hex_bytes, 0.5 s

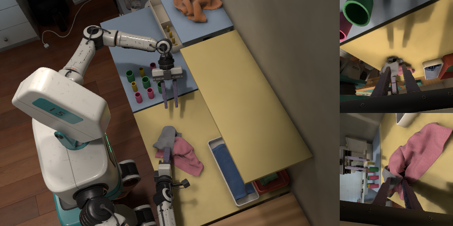R -134 1478 584, 2 49 87, -1 87 -49, 35. L -115 1417 790, 5 70 -71, 100 0 8, 34. Base. Camera 1515, -8 88 47, 100 9 0

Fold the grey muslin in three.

80179D7EF80B7FC80897B800800800800800800BC8800800800
